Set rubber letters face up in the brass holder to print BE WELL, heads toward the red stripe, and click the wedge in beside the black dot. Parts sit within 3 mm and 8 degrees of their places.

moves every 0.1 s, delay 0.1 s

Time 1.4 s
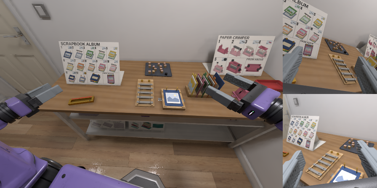C548 R563559318445507583583492556094e631587204 L411573326548507587584469456094e437505265 E514547

hold
R500498500 L500498500
R500494500e500495500 L500494500e500495500
R500488500e500488500 L500488500e500488500
R500482500e500481499 L500482500e499481501
R500476500e500476500 L500476500e500476500
R500470500e501472501 L500470500e502473497
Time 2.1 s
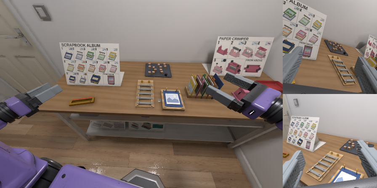C548 R563559318445507583583492556094e631587204 L411573326548507587584469456094e437505265 E514547

R500468500e501470501 L500468500e503472496
R500470500e500471501 L500470500e502473497
R500472500e500473500 L500472500e501474499
R500473500e500474500 L499473500e500474500
R500473500e500474500 L500473500e500473500
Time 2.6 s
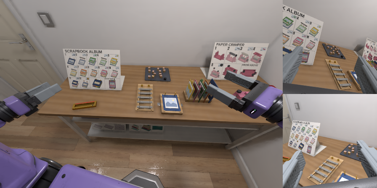C548 R563558318445507583583492556094e631586205 L411571326548507587584469456094e438505264 E514547

R500473500e500473500 L500473500e500473500
R500474500e500474500 L500474499e499473500
R500474500e500473500 L500473500e500473500
R500473500e500473500 L500473500e500473500
R500472500e500473500 L500473500e500473500
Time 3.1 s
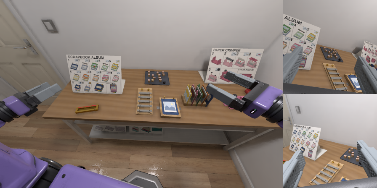C548 R563558318445507583583492556094e631586205 L411571326548507587584469456094e438505264 E514547

R500473500e500473500 L500473500e500473500
R500474500e500474500 L500474500e499473501
R500474500e500474499 L500474500e499473501
R500473499e500473500 L500473500e500473500
R500473500e500473500 L500473500e500473500
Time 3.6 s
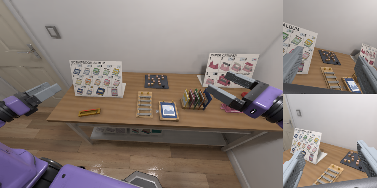C548 R563558318445507583583492556094e631586205 L411571326548507587584469456094e438505264 E514547

R499473500e500473500 L500473500e500473500
R500475500e500474500 L500475500e498473502
R500480500e499477498 L500480500e494475505
R500487500e499484498 L500486500e495481505
hold
